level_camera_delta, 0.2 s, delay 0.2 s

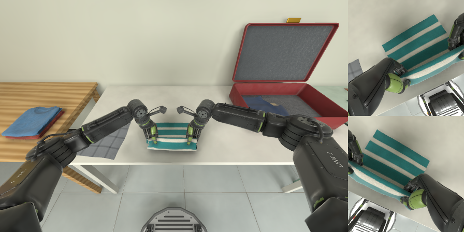R 77 559 353, -21 81 -54, 1 56 83, 8, tips 16 35 125, 21 59 125, 4 58 125, -13 53 122, -28 55 109. L -96 558 354, 20 82 -54, -1 -55 -83, 5, tips 15 -41 123, 20 -61 125, 4 -61 125, -13 -58 122, -28 -58 109. Base. Head 0 46. Camera 625, 0 72 69, 100 0 0

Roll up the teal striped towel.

R498504529479500500492t499505499i500498500m500499500r500499499l500499500 L498503530480500500495t503479491i500515495m501507498r501502499l500500500 B500500500 E500500
